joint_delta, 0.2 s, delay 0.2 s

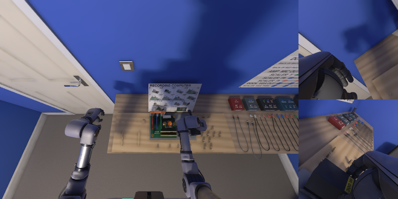R joints -5 -1 94 -38 -89 91, 361 -372 118, 0 0 -100, 0 -100 0, 34, tips 15 23 124, 23 72 126, 5 72 125, -12 43 55, -28 40 51. L joints -15 20 130 11 -77 15, 391 331 246, 0 0 -100, -100 -3 0, 21, tips 15 -29 125, 22 -65 125, 5 -64 125, -11 -40 66, -27 -37 59. Torso joints 776. Base. Head 0 66. Camera 220 0 926, 41 0 -91, 0 -100 0

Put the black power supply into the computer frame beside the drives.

R500501497502503502485t505542482i498476493m500477492r500499501l500500500 L500499499500501499499t500500500i500500500m500500500r500500499l500500499
